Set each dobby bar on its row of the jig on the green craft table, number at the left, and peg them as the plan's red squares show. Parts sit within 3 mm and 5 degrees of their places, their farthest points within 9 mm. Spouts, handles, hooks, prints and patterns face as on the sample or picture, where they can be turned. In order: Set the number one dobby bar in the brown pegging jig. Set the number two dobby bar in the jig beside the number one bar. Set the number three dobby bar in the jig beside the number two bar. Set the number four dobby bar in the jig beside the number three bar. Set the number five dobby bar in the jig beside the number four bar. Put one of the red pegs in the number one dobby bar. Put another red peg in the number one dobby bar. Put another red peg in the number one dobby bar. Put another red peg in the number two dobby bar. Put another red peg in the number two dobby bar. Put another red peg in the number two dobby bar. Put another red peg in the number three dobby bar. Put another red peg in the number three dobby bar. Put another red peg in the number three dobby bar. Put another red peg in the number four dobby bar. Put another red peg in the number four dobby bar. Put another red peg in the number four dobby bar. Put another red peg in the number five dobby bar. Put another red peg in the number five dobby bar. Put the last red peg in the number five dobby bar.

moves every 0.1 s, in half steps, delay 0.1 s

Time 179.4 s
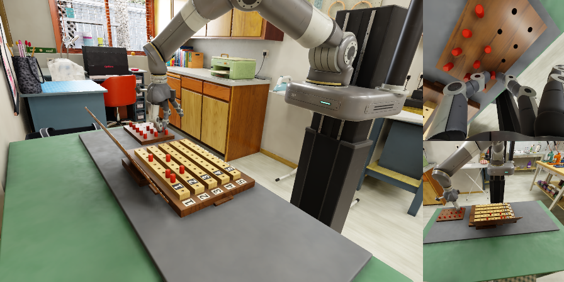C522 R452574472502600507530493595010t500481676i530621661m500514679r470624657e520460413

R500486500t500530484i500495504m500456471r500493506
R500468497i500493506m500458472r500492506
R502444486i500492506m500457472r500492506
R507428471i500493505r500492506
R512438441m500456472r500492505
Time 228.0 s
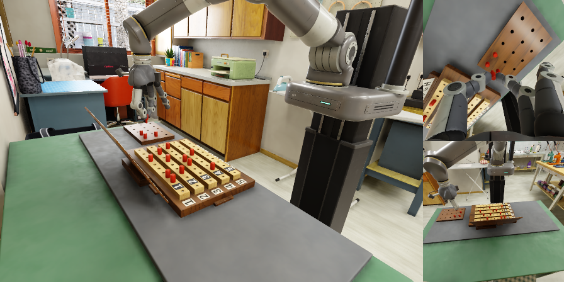C522 R444557453501600507530493595006t500484674i530603674m500513677r470609670e524456408

R577500427r500495503
R577500427r500495503
R577500427r500495503
R579500425
R577502427
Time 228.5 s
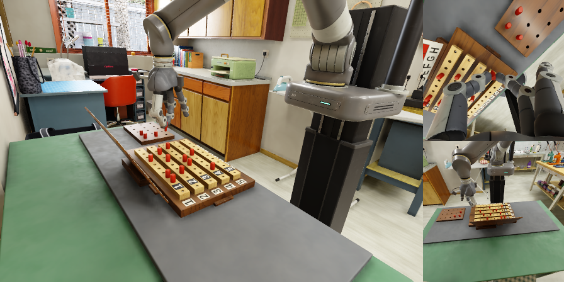C522 R466557432501600507530493595006t500484674i530602674m500513677r470602674e544447392

R573506431e572490460
R567510436e566496464
R549520453e544502474
R529526472e520508483
R513526488
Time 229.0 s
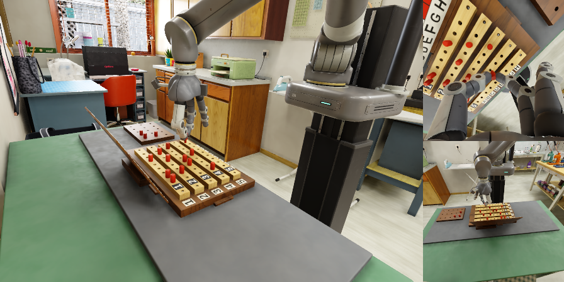C522 R483560416501600507530493595006t500484674i530602674m500513677r470600674e563444382

R507520495
hold
R500502500
hold
hold
R499504502
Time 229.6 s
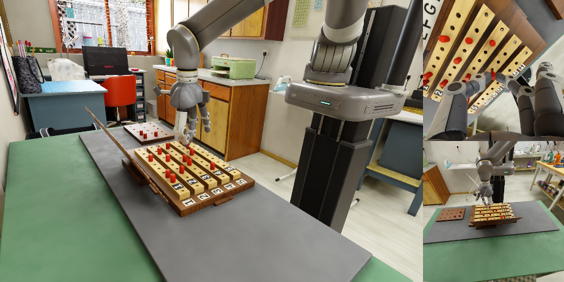C522 R484564415502600507530493595006t500484674i530602674m500513677r470600674e563446380

R499510502
R499514502
R500516500
hold
hold
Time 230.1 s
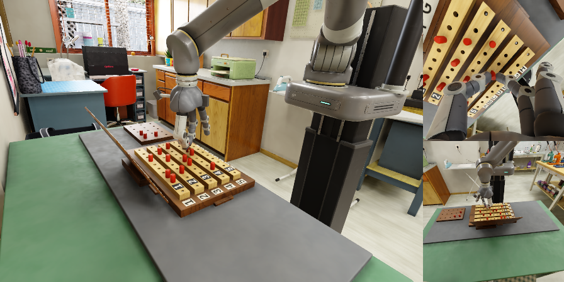C522 R484567415502600507530493595006t500484674i530602674m500513677r470600674e562448380

hold
R500512500
R500524500
R500528497
R500530497
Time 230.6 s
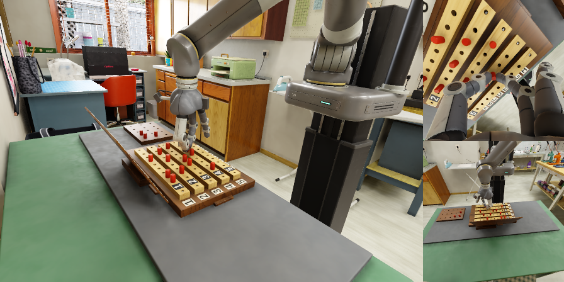C522 R484569415502600507530493595005t500485674i530602674m500513677r470600674e561449379

R500528500
R500524500
R500524500
R502524501
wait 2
R502512501t500513495i500503498m500475489
R502502501t500501500i500501500m500499500
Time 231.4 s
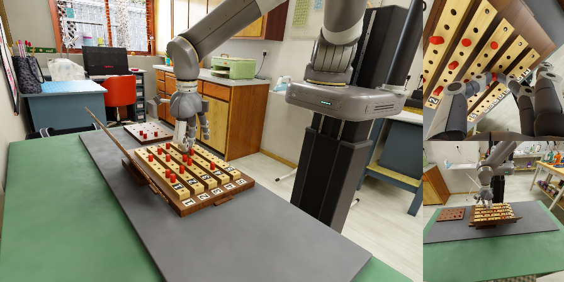C522 R484570415502600507530493595005t500486673i530602674m500514677r470600674e561450379

R500500500t500499500m500501500
R500498500t500498500m500502500
Rt500497499m500502499
R500494500m500502499r500502499
R500484500t500497500i500504498m500504500r500504497
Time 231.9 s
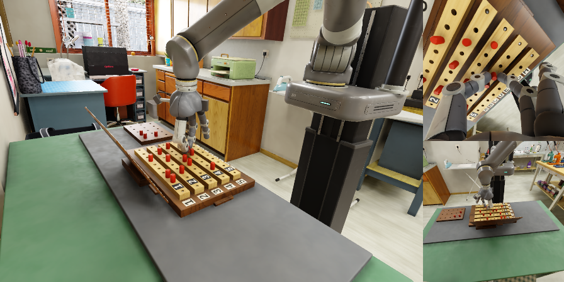C522 R484570415502600507530493595012t500483673i530602674m500518678r470600674e561449379

R499472504t500499500m500503500
R487460518t500498501i500510494r500510493
R473452534t500497502m500501500r500515490
R456462557t500496502i500513490r500515490
R443478572t500497502i500513489r500512491
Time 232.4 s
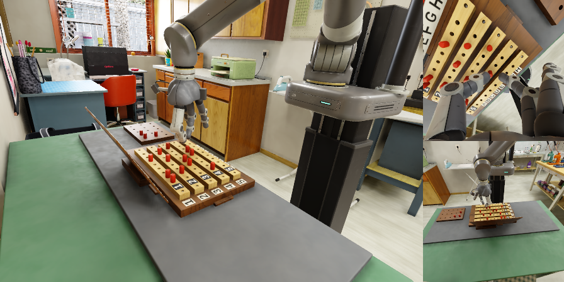C522 R481561418502600507530493595018t500480674i530610669m500521678r470610668e561445382

R437492578t500498501i500511491r500508494e430514537
R436498579t500498501i500507494e429520539
R437500581r500503497e431518543
R439502579e432520547
R439508579i500501499r500501499e433524550
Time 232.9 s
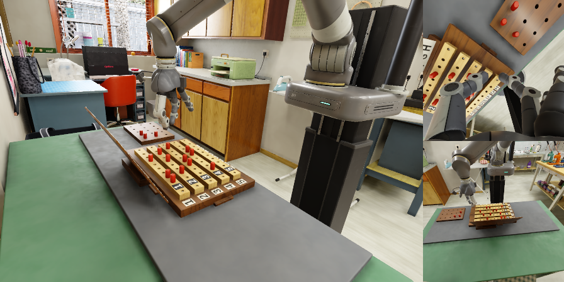C522 R464558440503600507530493595021t500477676i530624658m500521678r470623658e542447393

R440518575e435530550
R453538560e443538541
R469556542e455544527
R483554520
R495544503
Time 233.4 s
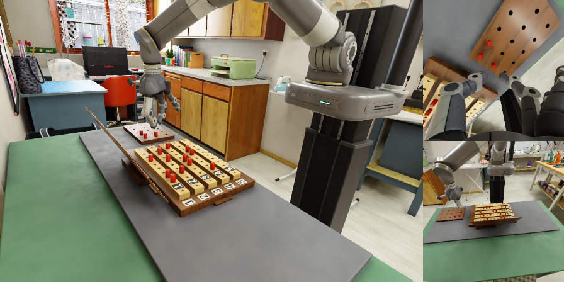C522 R450566458503600507530493595021t500477676i530625657m500521678r470625657e525457406

R501532498
R503520500
R501510498
hold
hold
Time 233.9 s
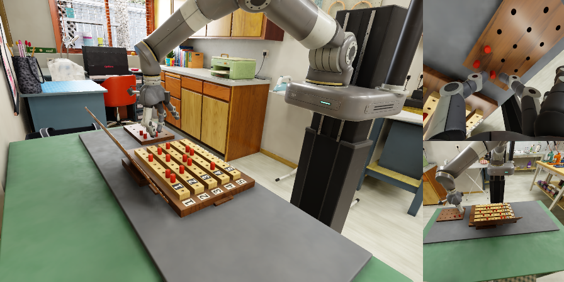C522 R450574458502600507530493595021t500477676i530625657m500521678r470625657e523461406

R500500500
Rt500504500m500497500
R500502500t500505500m500496500
R500504500
Rt500505500m500496500
Rt500505500m500496500
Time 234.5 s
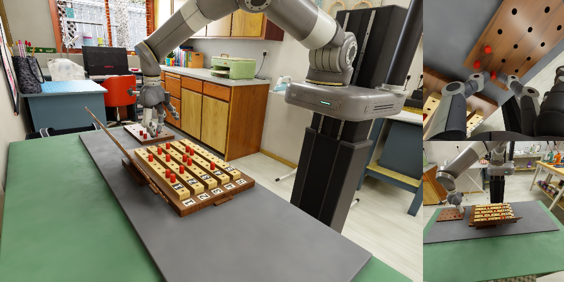C522 R450574458502600507530493595014t500480676i530625657m500518678r470625657e523462406

Rt500505500m500496500
Rt500504498i500499501m500493497r500499501
Rt500515493i500495505m500475488r500494505
R502498501t500526486i500493506m500460476r500493506
R502486501t500529484i500493506m500457473r500492506
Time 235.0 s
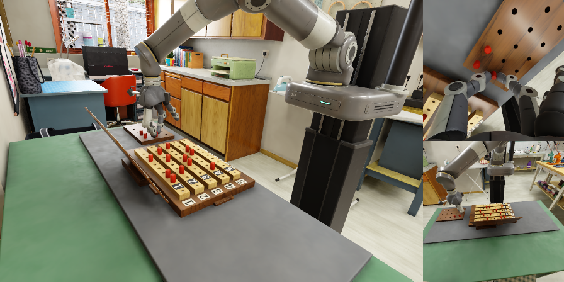C522 R450574458502600507530493595008t500484675i530624658m500515677r470623658e523462406

R501468498t500529484i500492506m500457473r500492506
R509446492i500492506r500492506
R520430480i500492506r500492505
R541436459t500528485i500492505r500492505
R563456440i500492505r500492505
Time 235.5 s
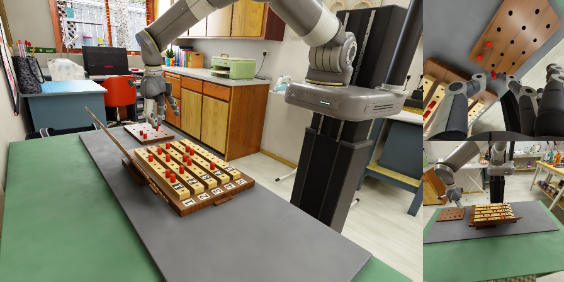C522 R452563456502600507530493595006t500485675i530612667m500514677r470611668e528454404

R572476430i500493504r500492505e572466448
R576490425i500493504r500492505e573476447
R576498425
R577500427
R579502425i500497501
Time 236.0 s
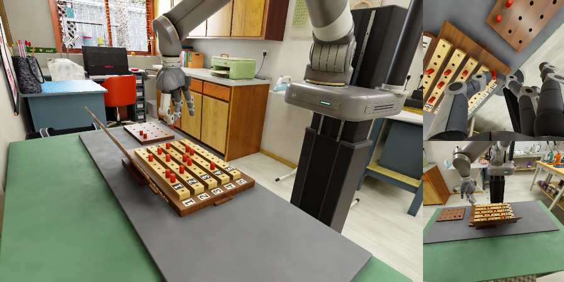C522 R471557438501600507530493595006t500485675i530601674m500514677r470599675e548444391

R577502427
R576500425i500497501
R574500427i500496501
R573506428e579496473
R567512436e572504475
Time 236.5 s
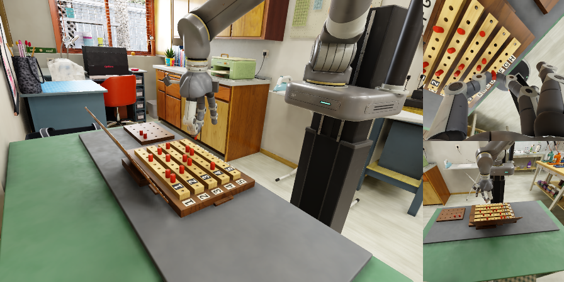C522 R492557417501600507530493595006t500485675i530596676m500514677r470598675e571439382

R549520453
R531526471
R513526488
R504520495
R501510498
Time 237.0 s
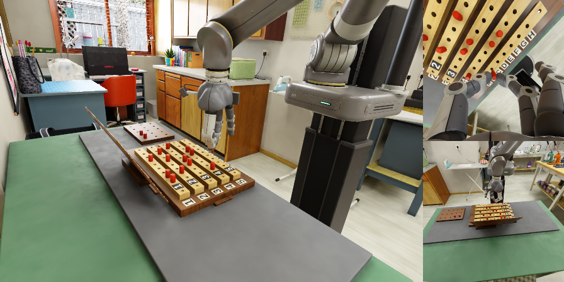C522 R504562406502600507530493595006t500485675i530594676m500514677r470598675e583441377

R500502500
hold
hold
R500504500
R500510497
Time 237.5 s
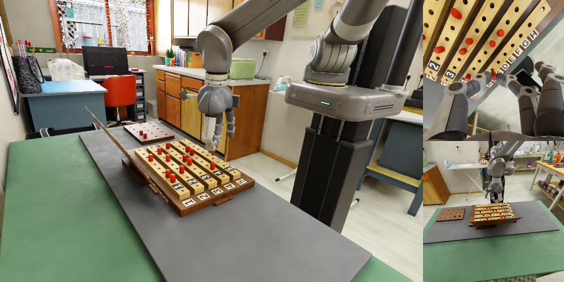C522 R504564405502600507530493595006t500485675i530594676m500514677r470598675e583442377

R498514499
R500518500
R500522500
R500524500
R500528500
